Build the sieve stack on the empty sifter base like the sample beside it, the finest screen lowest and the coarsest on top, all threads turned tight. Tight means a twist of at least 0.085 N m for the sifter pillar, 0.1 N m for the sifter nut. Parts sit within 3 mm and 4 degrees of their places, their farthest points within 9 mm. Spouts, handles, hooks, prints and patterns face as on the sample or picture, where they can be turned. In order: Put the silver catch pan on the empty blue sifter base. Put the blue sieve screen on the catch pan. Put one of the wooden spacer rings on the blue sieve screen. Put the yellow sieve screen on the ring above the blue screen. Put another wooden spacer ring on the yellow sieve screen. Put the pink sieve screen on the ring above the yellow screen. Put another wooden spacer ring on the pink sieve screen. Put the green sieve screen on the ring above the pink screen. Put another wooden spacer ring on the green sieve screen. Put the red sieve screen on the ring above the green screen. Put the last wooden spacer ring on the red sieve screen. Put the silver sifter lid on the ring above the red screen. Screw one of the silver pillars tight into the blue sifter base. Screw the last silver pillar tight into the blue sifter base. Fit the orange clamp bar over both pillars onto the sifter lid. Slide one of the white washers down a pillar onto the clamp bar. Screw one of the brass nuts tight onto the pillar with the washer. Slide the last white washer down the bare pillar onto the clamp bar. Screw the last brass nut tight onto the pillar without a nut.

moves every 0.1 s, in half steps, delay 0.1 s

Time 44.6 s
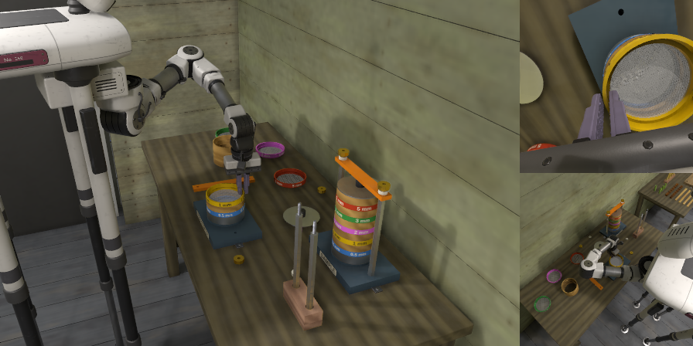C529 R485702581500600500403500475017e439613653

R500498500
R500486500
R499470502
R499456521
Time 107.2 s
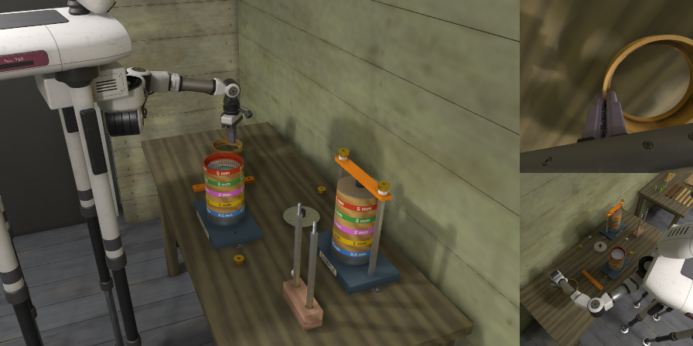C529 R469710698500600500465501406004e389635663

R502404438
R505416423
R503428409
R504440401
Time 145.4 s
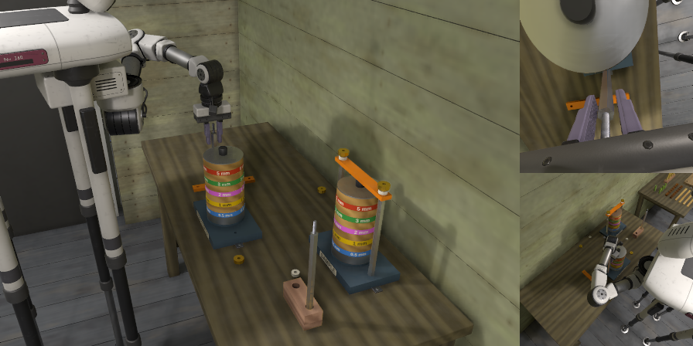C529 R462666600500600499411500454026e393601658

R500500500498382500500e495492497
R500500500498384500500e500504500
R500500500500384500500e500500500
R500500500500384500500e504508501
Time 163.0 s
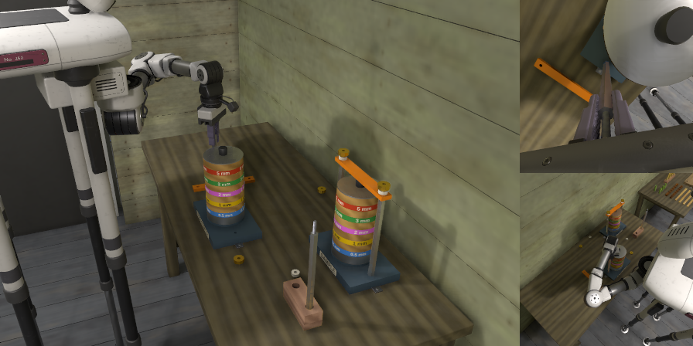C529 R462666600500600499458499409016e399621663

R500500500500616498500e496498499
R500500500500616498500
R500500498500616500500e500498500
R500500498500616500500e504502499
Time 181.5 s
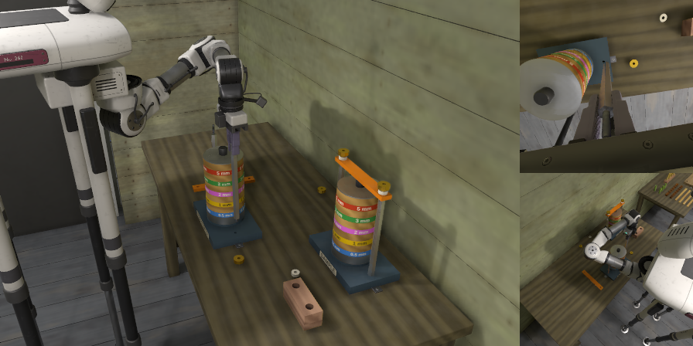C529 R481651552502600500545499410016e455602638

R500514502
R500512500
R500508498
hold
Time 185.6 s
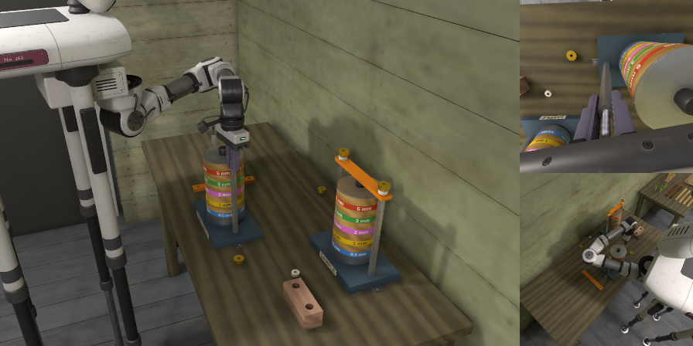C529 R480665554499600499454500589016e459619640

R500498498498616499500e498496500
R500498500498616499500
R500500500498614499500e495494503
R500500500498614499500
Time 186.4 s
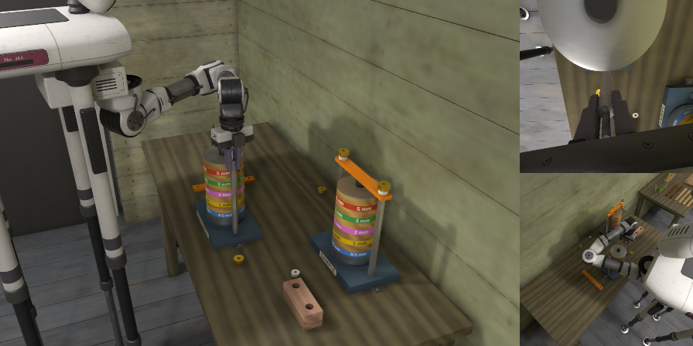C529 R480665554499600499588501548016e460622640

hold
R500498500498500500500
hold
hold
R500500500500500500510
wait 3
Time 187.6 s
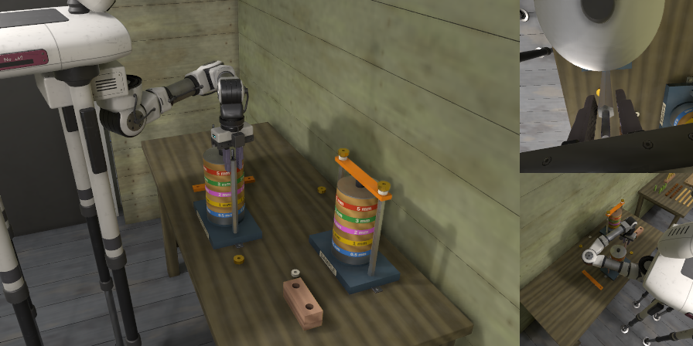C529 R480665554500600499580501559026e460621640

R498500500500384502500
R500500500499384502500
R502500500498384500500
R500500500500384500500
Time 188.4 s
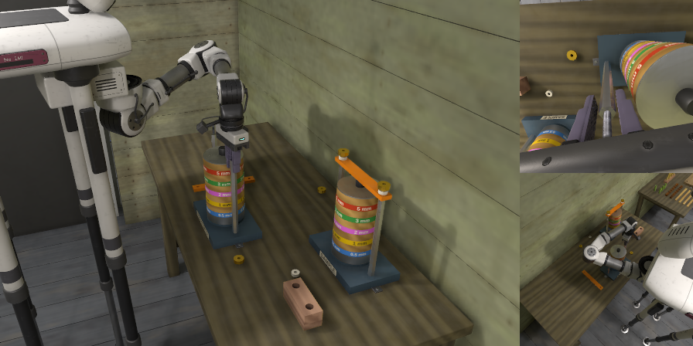C529 R480665553500600499438500579026e454605640

R498500500500384500500
R500502500499384502500e502506500
R500500502498382500500e497500503
R500500500500382500500e505512503
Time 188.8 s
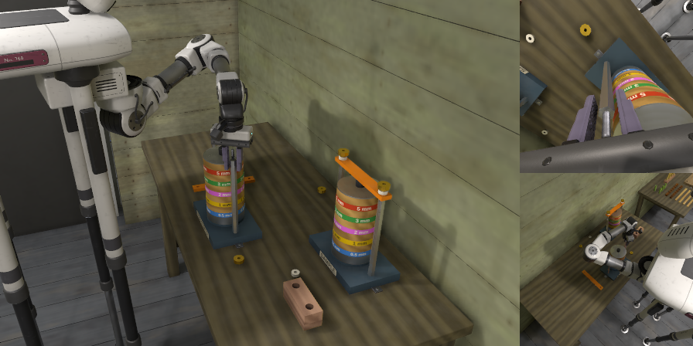C529 R480665554500600499401500510026e453601640

R500500500500384500500e501500498
R500500498500384502500e500496500
R500500500500384502500e498496500
R500500500500384500500e500500500
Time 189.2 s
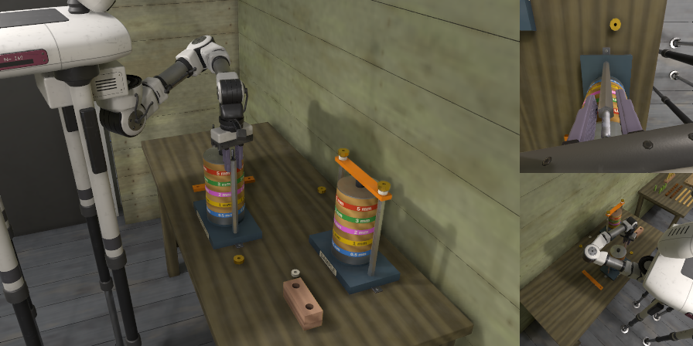C529 R480665554500600499424499435026e453602640

R500500500500384500500e501506504
R500500500500384500500e498494500
R500500500500384500500e500500500
R500500500500384500500e498494499
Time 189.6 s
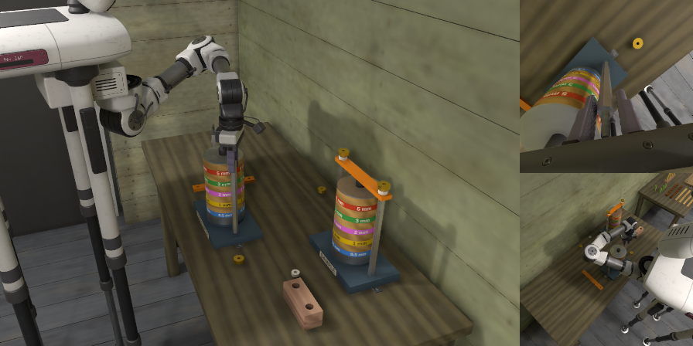C529 R480665554500600499494499400026e453602640

R500500500500384500500e503510503
R500500500500384502500e499496502
R500500500500408502474
R500500500500450500500
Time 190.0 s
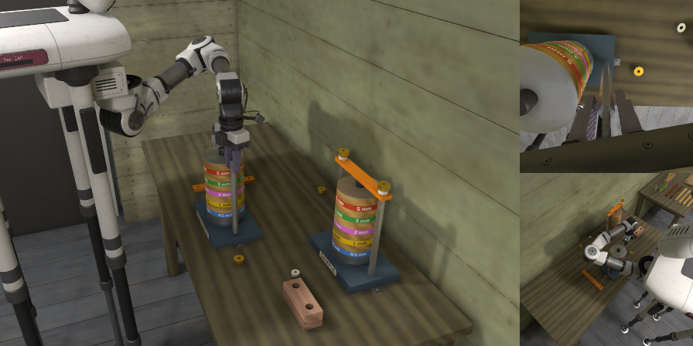C529 R480665554500600499568500426026e453602640

R500498500500508500500
R500500500500566500500
R502500500500602500500
R500500500500616498500e518554506
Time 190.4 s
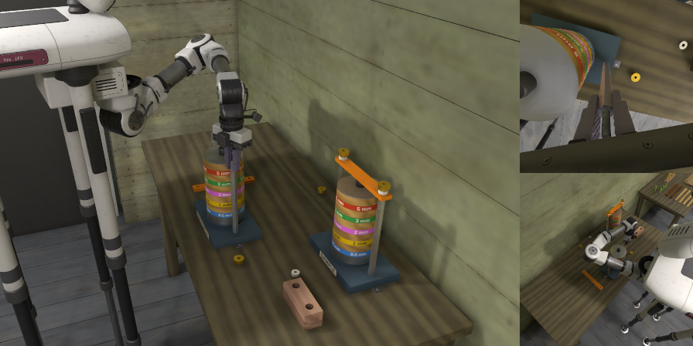C529 R480665554499600500570500429016e453602639

R502500500500618498500
R502500500498618500500
R502500500498616500500
R502500500498616499500
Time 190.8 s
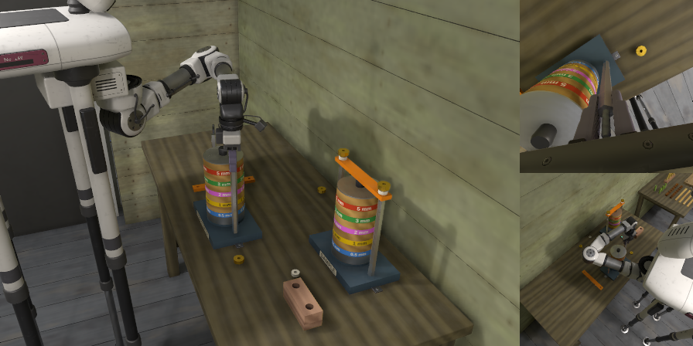C529 R480665554499600500497500400016e457611640

R502500500498618499500
R501500498498618499500
R501500498500618500500e504512501
R501500498500616500500
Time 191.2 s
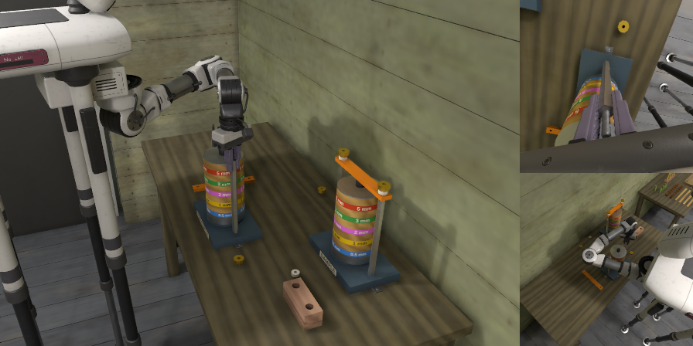C529 R480665554500600500425499434016e459619640

R501500498500616500500e504510499
R500500498500618500500e499496502
R500500498498618500500
R500500498498618500500e498496500
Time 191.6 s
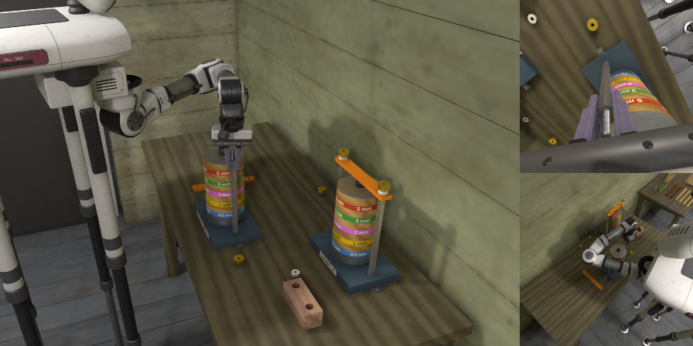C529 R480665554499600500400499508016e459620640

R500500498500618500500e500496500
R500500498500618498500
R500500498500618498500e498496500
R500500498500616500500e498490500
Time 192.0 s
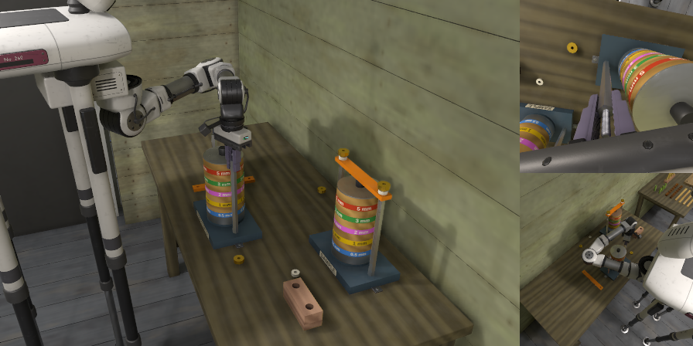C529 R480665554500600500438500578016e459620640

R500500498498616500500
R500500498500618500500e499500504
R498500500500618500500e499498502
R498500500498618499500
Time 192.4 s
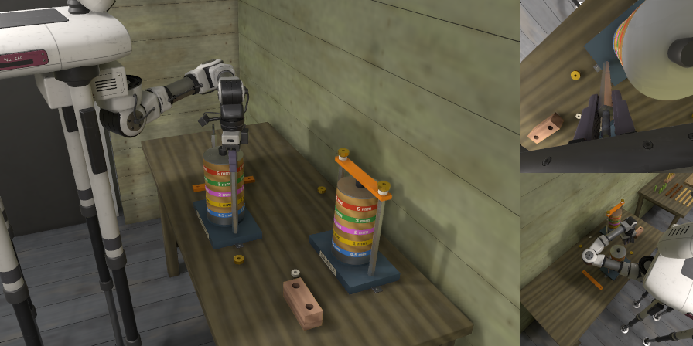C529 R480665554499600500514500599016e459620640

R500500500500618500500
R500500500500618500500
R500500500500592500500
R498500500500550500500
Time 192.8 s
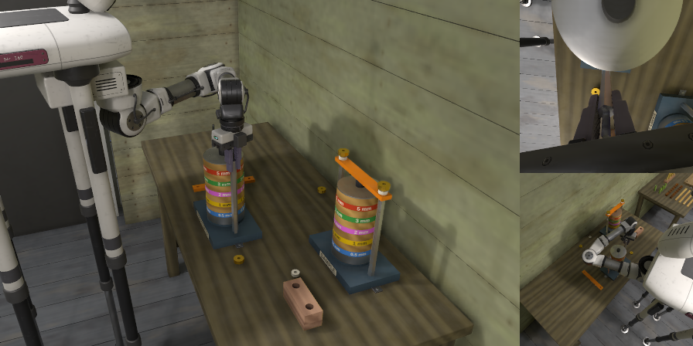C529 R480665553499600500582501558016e461624639

hold
hold
hold
R500500500498498500510
hold
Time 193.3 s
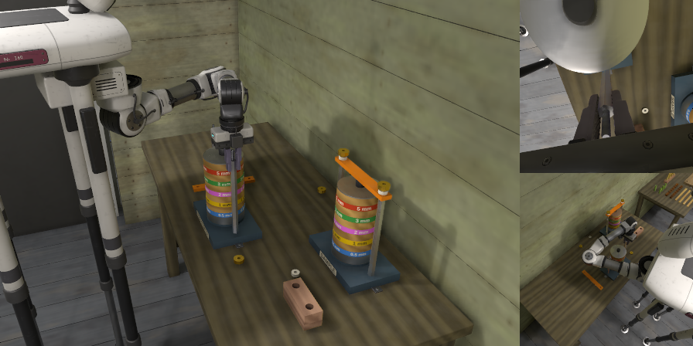C529 R480665553500600500592501538016e461626639

hold
R500500500500500500500
hold
R500500500
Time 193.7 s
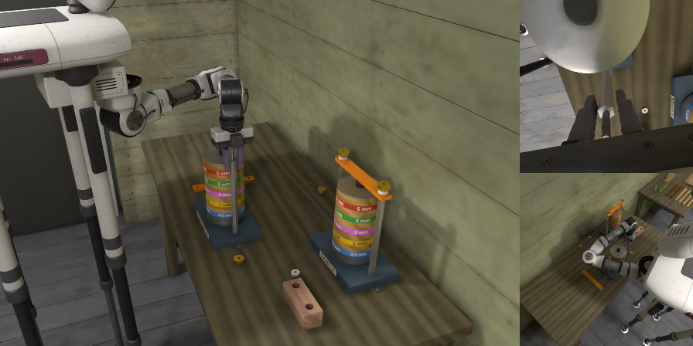C529 R480665554500600499592501539026e461627639

R500500500500476500500
R500500500500434500500
R500500500500400500500
R500500500500386500500
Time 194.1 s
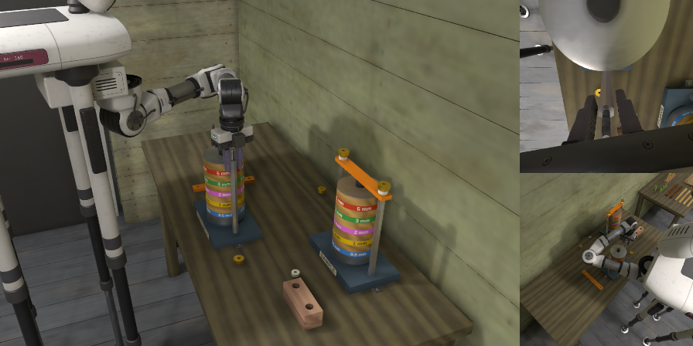C529 R480665553500600499577501563026e461625640

R500500500500384500500
R500500500498382500500
R500500500499382502500
R500500500499384502500
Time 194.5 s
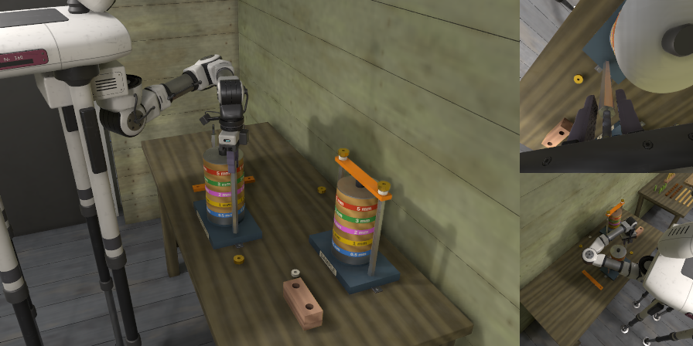C529 R480665553500600499508501600026e458617640

R500498500500384500500
R498500500500384500500
R500500500500384502500
R500500500500384502500
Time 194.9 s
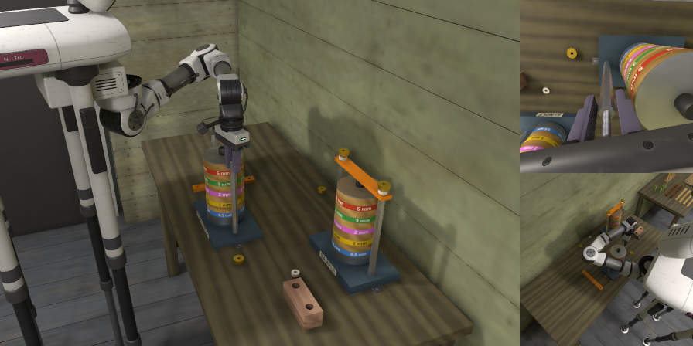C529 R480665554500600499434500575026e456609640

R500500500500384500500e486464495
R500500500500384500500e494486499
R500500500500384500500e494488501
R500500500498384500500e500504500
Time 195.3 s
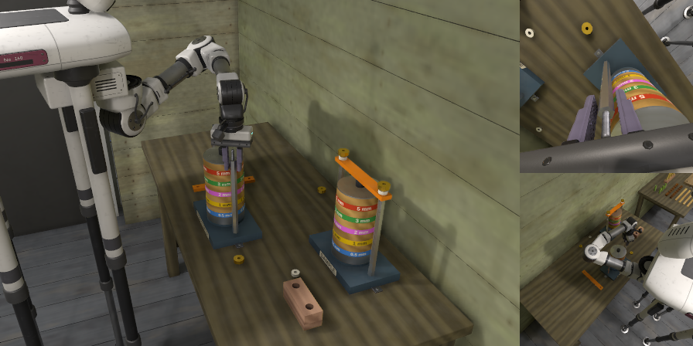C529 R480665554500600500400500504026e453602640

R500500500500384500500e498498500
R500498500500384500500e504512501
R500500500500384500500
R500500500500384500500e500504502
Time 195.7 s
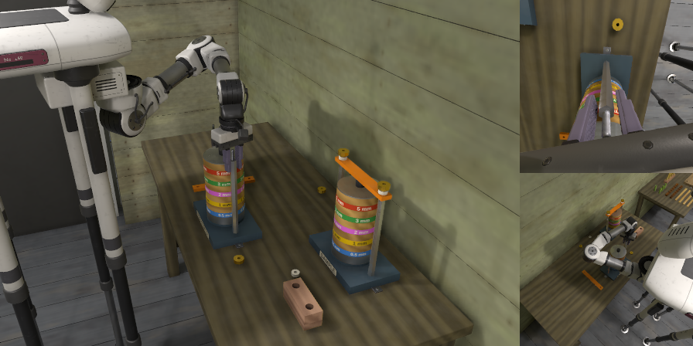C529 R480665554500600499428499431026e453602640

R500500500500384502500e500496500
R500500500498384500500e500500498
R500500500500384500500e498496500
R500500500500384500500e500504500
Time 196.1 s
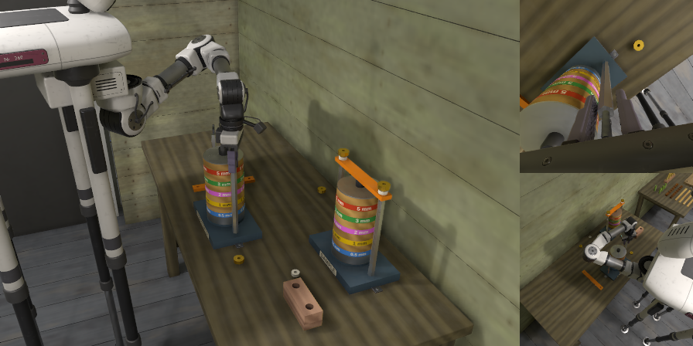C529 R480665554500600499500499400026e453601640

R500500500500384502500e504506499
R500500500500382502500e498492499
R500500500500408500500e500494498
R500500500500450500500
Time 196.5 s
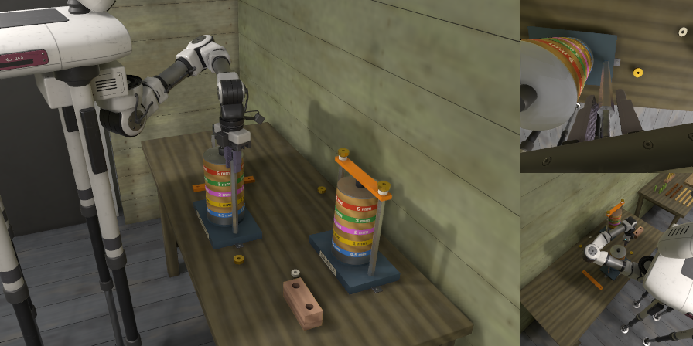C529 R480665554499600499572500430026e453602640

hold
hold
R500500500500502500474
hold
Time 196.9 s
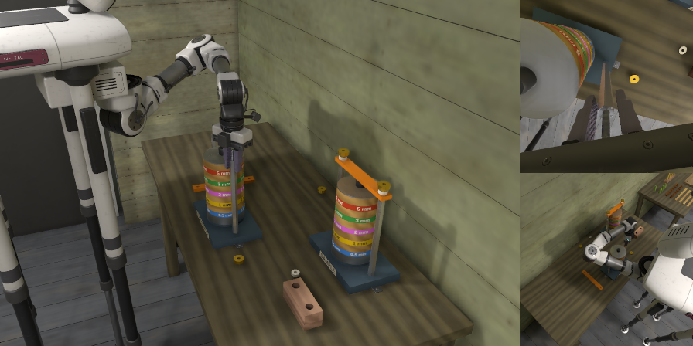C529 R480665554499600499580500440026e453601640

hold
hold
hold
hold
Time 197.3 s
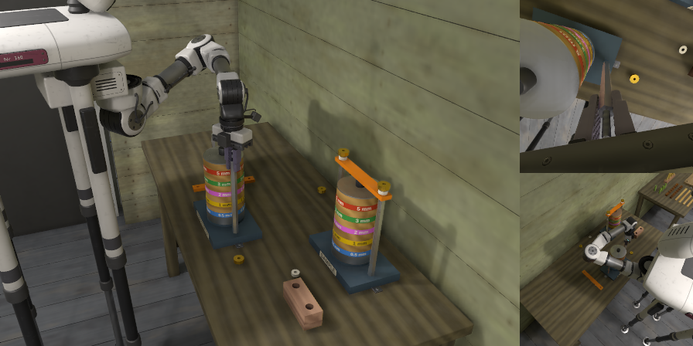C529 R480665554499600499580500439016e453601640

R500500500500524500500
R500500500500566500500
R500500500500600498500e515544503
R500500500500614498500
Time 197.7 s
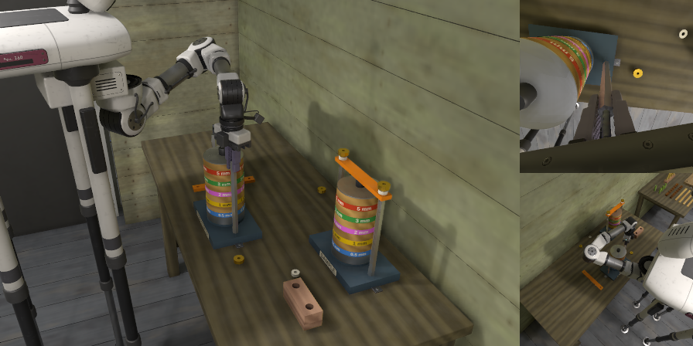C529 R480665554499600499559500419016e454603640

R502500500500616498500
R502500500500616498500
R502500500498616499500e513548501
R502500500498616499500
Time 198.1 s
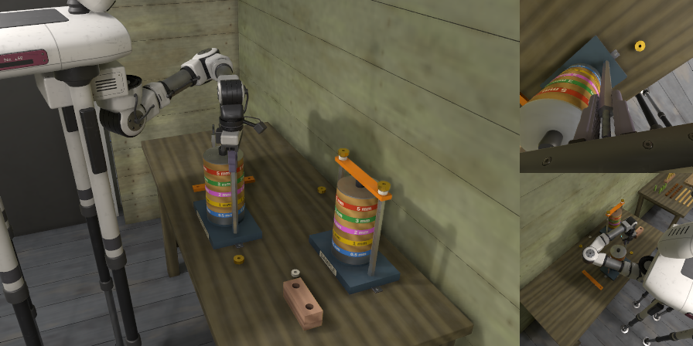C529 R480665554499600500483500401016e457612640

R500500500498616499500
R500500498498616499500e504524501
R501500498498618499500e500504500
R500500498500618500500
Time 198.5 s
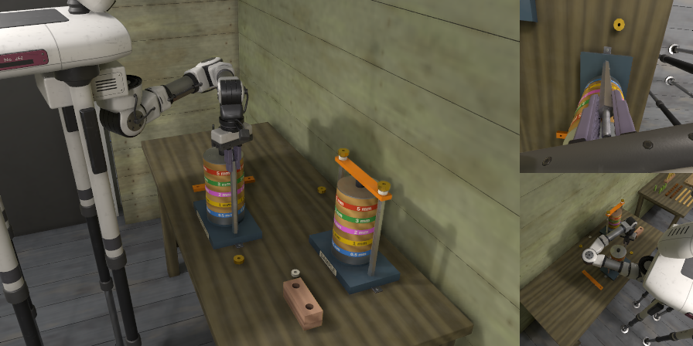C529 R480665554500600500417499444016e459620640

R500500500500616500500e502508500
R500500500500616500500e499500502
R500500500500616500500
R500500498500616500500e499494502
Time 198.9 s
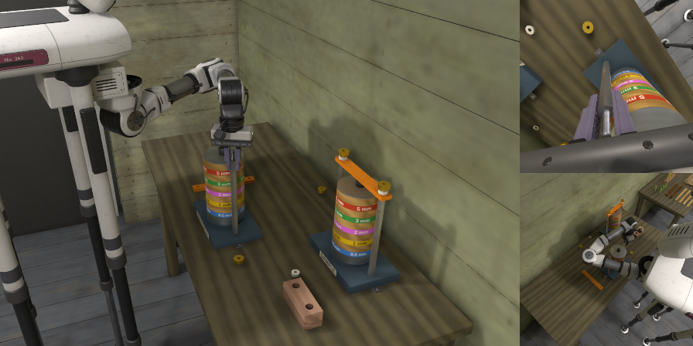C529 R480665554499600500402500521016e459620640

R500500498500616500500e499494502
R500500498498616499500
R500500500500618500500e499504504
R500500498500618500500e500494500
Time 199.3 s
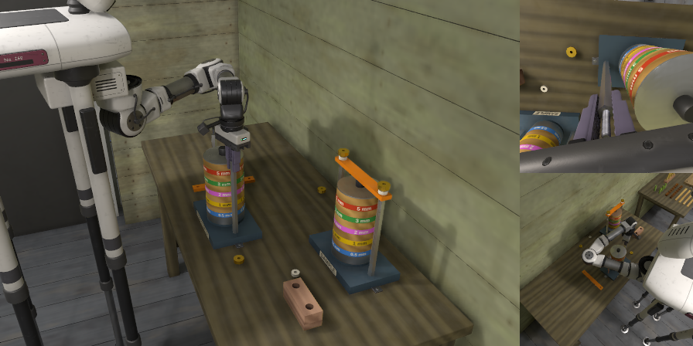C529 R480665554499600500447500585016e459620640

R500500500500616498500
R500500498500616498500e498494500
R500500500500616500500
R500500500498616500500e502514500
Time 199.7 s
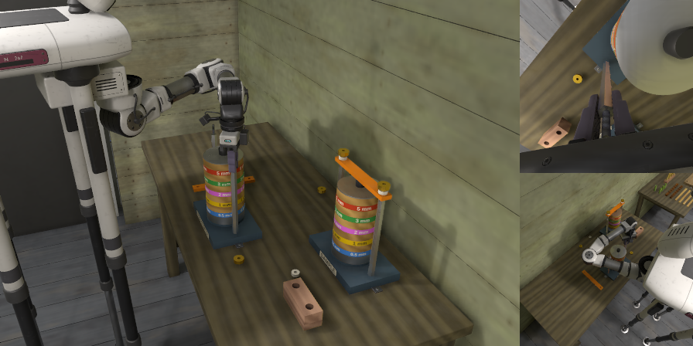C529 R480666554500600500525500597016e459620640

R500500500500618500500
R500500500500618500500
R500500500498592500500
R500500500498548500500
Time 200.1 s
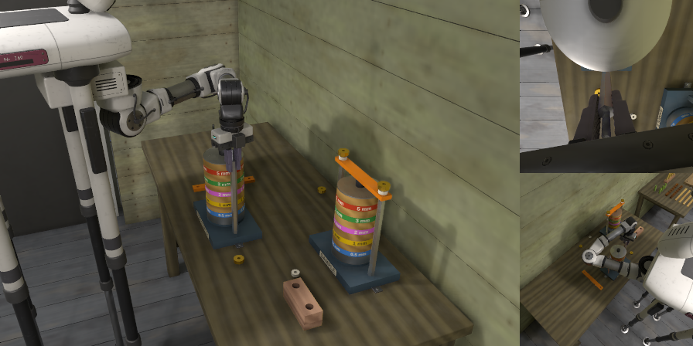C529 R480666554499600500587501549016e461625640

hold
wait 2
R500500500500500500510
hold
hold
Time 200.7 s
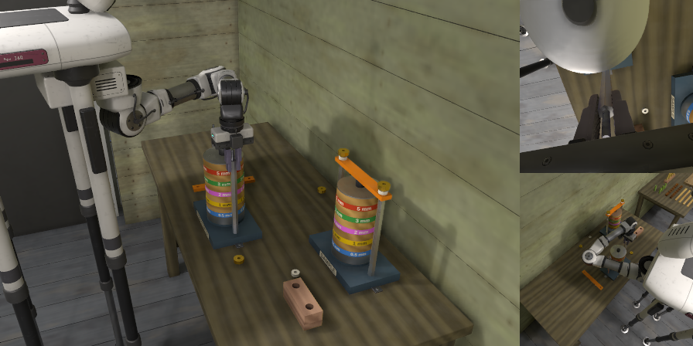C529 R480666554499600500592501538016e461626639

hold
hold
hold
R500500500498476500500
R500500500498434500500
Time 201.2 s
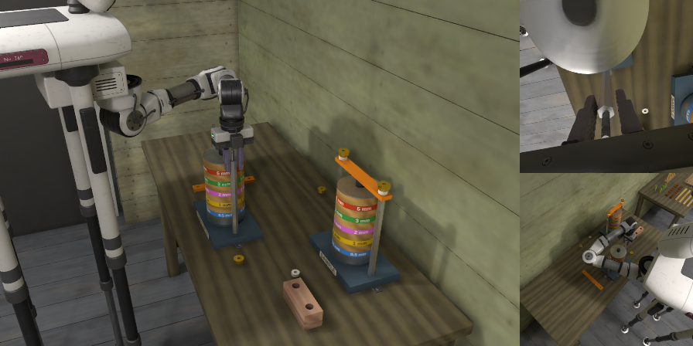C529 R480666554499600500592501539026e461626639

R500500500500400500500
R500500500502386500500
R500500500500384500500
R500498500500382500500
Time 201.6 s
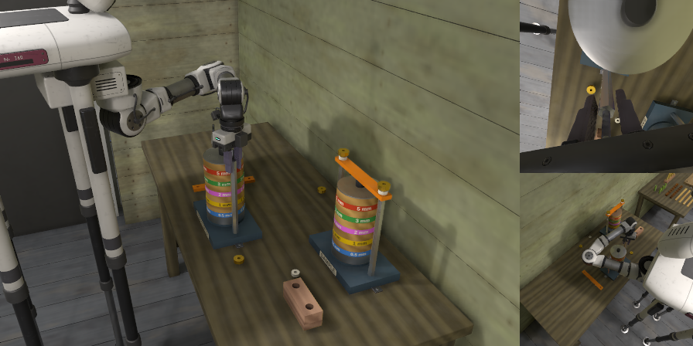C529 R480666554500600500556501583026e460621640

R500500500499384502500
R500500500499384502500
R500500500500384500500
R500500500500384500500
